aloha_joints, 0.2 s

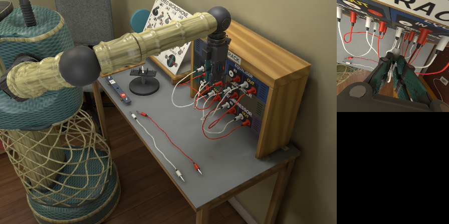R joints 125 31 65 82 -60 -89 4, 826 -151 1110, 0 0 -100, 63 -77 0, 13. Torso joints 529. Camera 835 -1209 1827, -13 75 -65, 99 15 -3
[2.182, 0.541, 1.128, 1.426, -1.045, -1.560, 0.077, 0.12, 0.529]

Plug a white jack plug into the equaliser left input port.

[2.180, 0.537, 1.127, 1.423, -1.044, -1.559, 0.081, 0.00, 0.529]
